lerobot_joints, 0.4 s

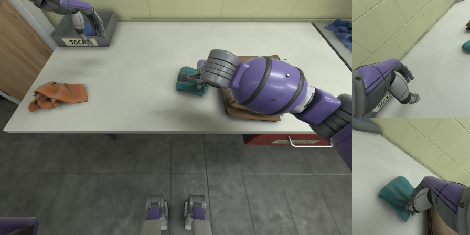R joints 81 37 -69 117 20 -88 73, 525 -90 847, 10 -1 -100, 99 -7 10, 0, tips 17 38 126, 21 53 127, 9 52 126, -13 47 121. L joints 132 56 -109 85 92 -46 9, 629 282 962, 0 0 -100, -94 34 0, 43, tips 15 -18 125, 21 -76 126, 4 -75 126, -12 -76 122. Torso joints 391. Base. Head 0 62. Camera 163 0 1251, 47 0 -88, 0 -100 0
{"right_j1.pos": 81.0, "right_j2.pos": 37.1, "right_j3.pos": -69.0, "right_j4.pos": 117.0, "right_j5.pos": 20.4, "right_j6.pos": -87.9, "right_j7.pos": 73.3, "right_grip.pos": 0, "right_thumb_x.pos": 16.5, "right_thumb_y.pos": 38.1, "right_thumb_z.pos": 125.5, "right_index_x.pos": 21.4, "right_index_y.pos": 53.5, "right_index_z.pos": 126.5, "right_middle_x.pos": 8.8, "right_middle_y.pos": 52.3, "right_middle_z.pos": 125.8, "right_ring_x.pos": -12.6, "right_ring_y.pos": 46.9, "right_ring_z.pos": 121.2, "left_j1.pos": 132.3, "left_j2.pos": 56.0, "left_j3.pos": -108.9, "left_j4.pos": 84.6, "left_j5.pos": 92.3, "left_j6.pos": -45.9, "left_j7.pos": 9.4, "left_grip.pos": 44, "left_thumb_x.pos": 15.2, "left_thumb_y.pos": -17.9, "left_thumb_z.pos": 124.6, "left_index_x.pos": 21.0, "left_index_y.pos": -75.8, "left_index_z.pos": 125.5, "left_middle_x.pos": 4.3, "left_middle_y.pos": -75.3, "left_middle_z.pos": 125.6, "left_ring_x.pos": -12.1, "left_ring_y.pos": -75.8, "left_ring_z.pos": 121.5, "t1.pos": 391.4, "forward.pos": 0.0, "left.pos": 0.0, "turn_left.pos": 0.0, "pan.pos": 0.1, "tilt.pos": 62.1}

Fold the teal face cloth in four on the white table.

{"right_j1.pos": 80.8, "right_j2.pos": 36.6, "right_j3.pos": -69.8, "right_j4.pos": 117.2, "right_j5.pos": 18.4, "right_j6.pos": -85.9, "right_j7.pos": 72.2, "right_grip.pos": 0, "right_thumb_x.pos": 20.5, "right_thumb_y.pos": 82.7, "right_thumb_z.pos": 100.1, "right_index_x.pos": 18.5, "right_index_y.pos": 25.5, "right_index_z.pos": 111.9, "right_middle_x.pos": 5.2, "right_middle_y.pos": 39.3, "right_middle_z.pos": 118.8, "right_ring_x.pos": -12.5, "right_ring_y.pos": 47.7, "right_ring_z.pos": 121.1, "left_j1.pos": 132.3, "left_j2.pos": 56.0, "left_j3.pos": -108.9, "left_j4.pos": 84.6, "left_j5.pos": 92.3, "left_j6.pos": -45.9, "left_j7.pos": 9.4, "left_grip.pos": 45, "left_thumb_x.pos": 15.3, "left_thumb_y.pos": -17.4, "left_thumb_z.pos": 124.6, "left_index_x.pos": 21.0, "left_index_y.pos": -75.9, "left_index_z.pos": 125.5, "left_middle_x.pos": 4.4, "left_middle_y.pos": -75.3, "left_middle_z.pos": 125.6, "left_ring_x.pos": -12.1, "left_ring_y.pos": -75.9, "left_ring_z.pos": 121.5, "t1.pos": 391.4, "forward.pos": 0.0, "left.pos": 0.2, "turn_left.pos": 0.0, "pan.pos": 0.1, "tilt.pos": 62.0}
